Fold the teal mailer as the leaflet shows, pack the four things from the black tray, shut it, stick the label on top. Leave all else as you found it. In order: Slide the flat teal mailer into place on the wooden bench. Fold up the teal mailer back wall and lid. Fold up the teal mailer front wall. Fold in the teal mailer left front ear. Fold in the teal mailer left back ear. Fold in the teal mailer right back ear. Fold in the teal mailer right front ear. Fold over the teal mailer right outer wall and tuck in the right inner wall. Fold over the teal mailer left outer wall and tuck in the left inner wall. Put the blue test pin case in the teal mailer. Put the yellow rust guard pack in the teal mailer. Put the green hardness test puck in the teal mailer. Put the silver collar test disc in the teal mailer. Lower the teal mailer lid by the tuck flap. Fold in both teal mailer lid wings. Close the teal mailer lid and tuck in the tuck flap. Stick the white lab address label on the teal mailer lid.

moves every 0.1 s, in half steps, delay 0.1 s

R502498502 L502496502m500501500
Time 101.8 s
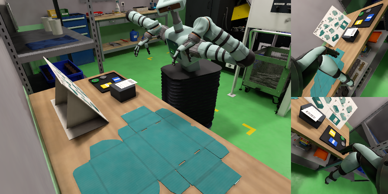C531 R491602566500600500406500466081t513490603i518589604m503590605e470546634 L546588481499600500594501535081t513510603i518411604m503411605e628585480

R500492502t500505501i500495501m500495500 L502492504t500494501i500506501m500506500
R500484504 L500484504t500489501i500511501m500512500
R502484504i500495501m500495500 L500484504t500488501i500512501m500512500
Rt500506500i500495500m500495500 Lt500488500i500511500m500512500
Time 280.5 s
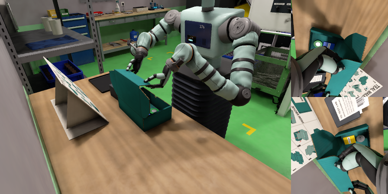C531 R476587453448506415505600503000t511533603i516543605m501545605e482590551 L498586420402505481495400497000t511467603i518458605m502456606e596602415

R504490504500500500500t500499500i500501500 L506494503t501501500i503499500m502499500
R509486511t500499500i500502500m499502500 L514490503t501501500i502498500m501498500
R519474534500502496500t500498500i500502500m500502500e499500512 L537476507504500500500t500501500i501497500m501497500
R527466556499504488500t501495500i500507500m500507500 L559466509512498497500t501504499i500493500m501491499
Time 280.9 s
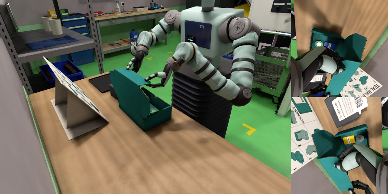C531 R477585455448506415505600503002t510531604i516545606m501546605e481589551 L500585420402506481495400496003t511471604i521457605m504455606e596602414

R520478558493508469500t502487500i501514500m501512500 L560478496532490495500t501511500i500487501m500488499
R503498554489514449500t502481500i501517500m501514500 L551498483553484491500t502518500i499484501m500485500
R493508551486518437500t501487500 L544510478563482488500t501514500i499487501m499489500e537494489
R488512547486520433500t501496500m501506500 L540512474567482488500t500505500i497493500
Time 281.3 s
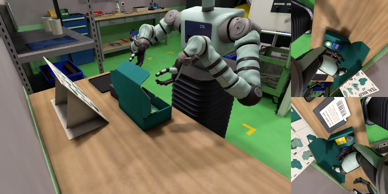C531 R480582467445514418528596498025t512519604i517557606m502558605e481590559 L512582419404514477492404472025t512481604i522444605m504443605e604598410

R489512549486520433500e517522555 L540512474569480490500t500498501i497497500
R489512549486520433500t500502501e523524556 L542512472569480490500
R489512549486520433500i501500500e525522556 L542512472567482490500t500498500
R489514549486520433500m501500500e531524555 L542512472567480490500
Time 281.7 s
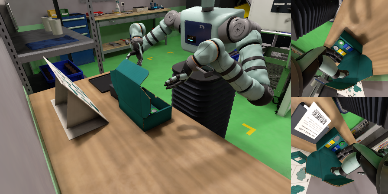C531 R477586477446535423571568481036t513515604i517563606m503563605e484594572 L521586413409535476493432427036t513486605i518437606m503437605e614598408

R487514549486518433500e533524551 L542514472567480488500
R482514546486516435500 L537514468565482488500
R471514535493506444500 L523512462555494487500
R452510521500492454500 L501508450543508484500
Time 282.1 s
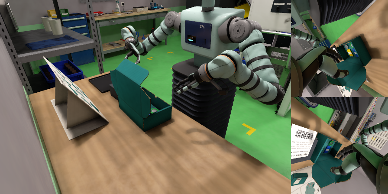C531 R474590488458552426591522464035t513515605i518563606m504563605e491599584 L531590406416552487502478402035t513485604i518437606m503437605e624597409

R423506493507470471500 L465506431524532482500
R405502473513452487500 L440502421509550485500
R432496478510464495500 L455496444501534492500
R477494494 L486494481498510496500
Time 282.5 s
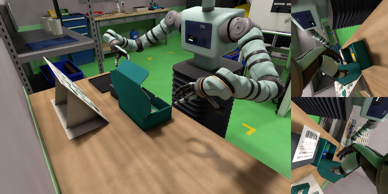C531 R460592487488563423599500485035t513515605i518563606m504563605e481588577 L525592393424563517478501402035t513485604i518437606m503437605e609583399

R507492505500498502500 L507492505
R511492509
L502496504498500500500
hold
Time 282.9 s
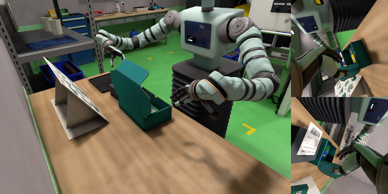C531 R457591487493564423600500491035t513515605i518563606m504563605e478585574 L523591391426564520474500403035t513485604i518437606m503437605e606580397

hold
hold
R502496502
R502496502
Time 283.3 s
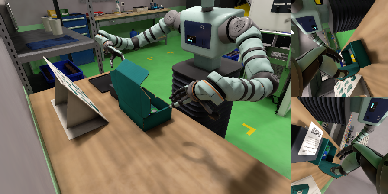C531 R456592486493564424600500491035t513515605i518563606m504563605e478585574 L522592390426565520474500404035t513485604i518437606m503437605e605580397

L502496502
R502498500
hold
hold
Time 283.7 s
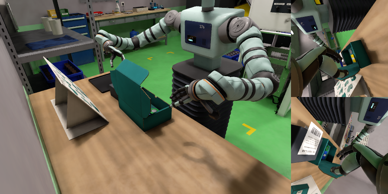C531 R457592486493564424600500491035t513515605i518563606m504563605e478585573 L523592390426564520474500404035t513485604i518437606m503437605e605580397

R479498472500492500500 L463496493500508500500
R458498442500484500500 L428498485500516500500
R458502434500484500500 L423504489500516500500
R473506442500488502500 L436506500498510500500
